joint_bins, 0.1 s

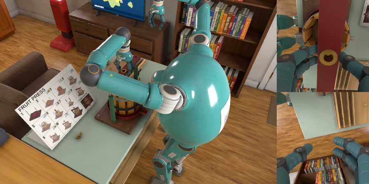R joints 97 98 -57 111 -64 107 -128, 359 -361 367, 0 1 -100, 99 -17 0, 38, tips 0 -28 145, 12 27 146, -12 26 146. L joints 114 54 -72 117 -66 91 89, 343 63 302, -1 0 -100, 100 0 -1, 32, tips 0 35 145, 12 -14 147, -12 -14 146. Torso joints 474. Base. Camera -183 878 1129, 33 -62 -71, -88 -48 0

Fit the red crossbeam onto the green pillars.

127 128 128 128 128 127 128 77 128 128 128 128 128 128 128 128 128 127 127 128 128 128 128 128 34 128 128 128 128 128 128 128 128 128 129 128 128 128
